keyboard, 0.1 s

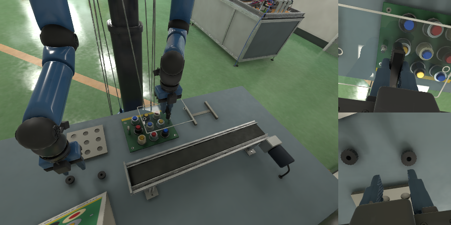R -262 557 191, 1 100 1, -92 1 -39, 42. L 44 493 434, 1 100 0, -92 1 -39, 17. Base. Camera 614, 9 76 64, 99 -12 0

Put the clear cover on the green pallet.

R> a6 f1 s7 L> a18 s8 x17
